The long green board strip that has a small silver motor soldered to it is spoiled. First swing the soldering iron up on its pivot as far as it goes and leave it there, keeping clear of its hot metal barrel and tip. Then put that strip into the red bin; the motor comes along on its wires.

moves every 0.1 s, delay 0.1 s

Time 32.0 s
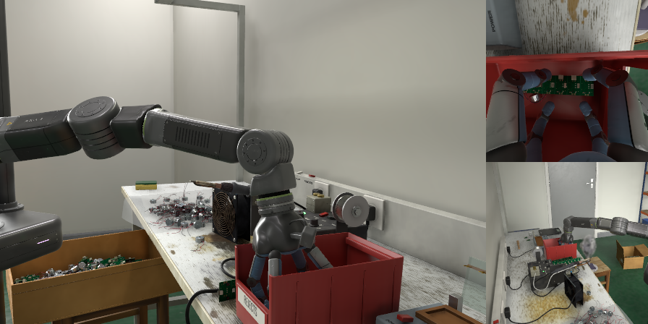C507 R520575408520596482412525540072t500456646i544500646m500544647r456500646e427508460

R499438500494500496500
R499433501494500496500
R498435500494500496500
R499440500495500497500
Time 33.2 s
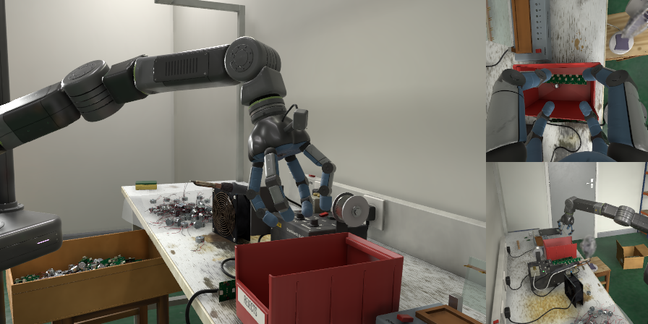C507 R520537408528592471415537536072t500456646i544500646m500544647r456500646e422490468

hold
hold
hold
hold
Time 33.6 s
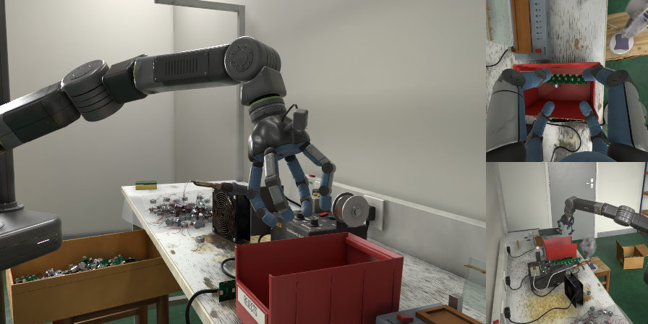C507 R520537408527592471415537537072t500456646i544500646m500544647r456500646e422490467

hold
hold
hold
hold
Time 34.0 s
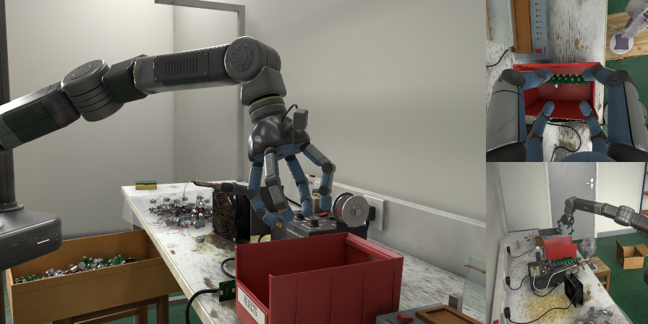C507 R520537408527592471415537537072t500456646i544500646m500544647r456500646e422490467

done
